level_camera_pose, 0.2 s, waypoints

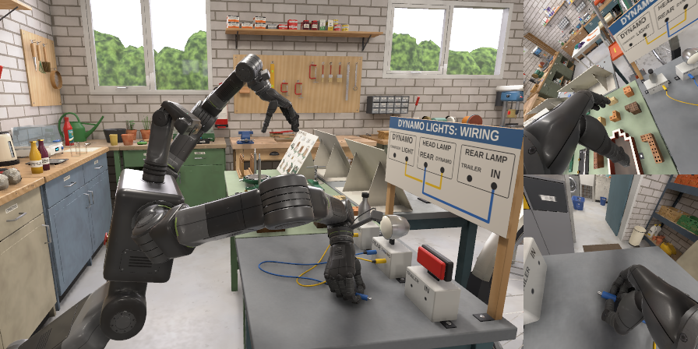R 234 472 729, 36 91 -20, -50 0 -87, 2, tips 18 34 105, 19 58 107, 7 43 73, -10 40 65, -21 39 59. L 63 100 1157, 0 100 0, -94 0 -34, 96, tips 15 12 123, 21 -106 124, 4 -106 125, -13 -107 122, -28 -104 102. Base. Camera 468, 0 22 98, 100 0 0
R559618432536591480450500413002t500500500i500500500m500500500r500500500l500500500 L516525539500600500406500466096t500500500i500500500m500500500r500500500l500500500 B500500500

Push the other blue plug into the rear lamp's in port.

R559618432536591480450500413000t500508497i501493497m500500497r500500497l501500498
